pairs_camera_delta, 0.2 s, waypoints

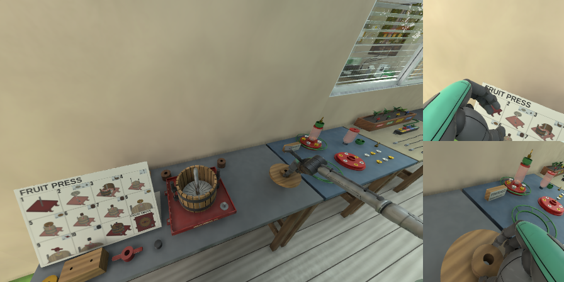R 396 158 735, -24 63 74, 68 -43 59, 31, tips 14 13 124, 16 74 125, 7 45 63, -10 42 56, -22 42 51. L -540 172 318, 45 17 88, 81 33 -48, 28, tips 15 -25 124, 24 -68 126, 6 -68 125, -10 -40 66, -22 -39 59. Base. Camera 675, 0 -81 -58

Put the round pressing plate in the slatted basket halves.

R: position x=-43 y=-29 z=-31 rotation rx=-0.3 ry=-4.6 rz=-3.0 grip=-15 thumb thumb_x=+2 thumb_y=+24 thumb_z=-4 index index_x=+2 index_y=-23 index_z=-5 middle middle_x=+0 middle_y=+0 middle_z=+0 ring ring_x=+0 ring_y=+0 ring_z=+0 little little_x=+0 little_y=+0 little_z=+0 | L: position x=-1 y=+0 z=+0 grip=+1 thumb thumb_x=-1 thumb_y=+1 thumb_z=+0 middle middle_x=-1 middle_y=+0 middle_z=+0 ring ring_x=+0 ring_y=+0 ring_z=-1 little little_x=+1 little_y=+0 little_z=-1 | base forward=+0 left=+0 turn_left=+0.0
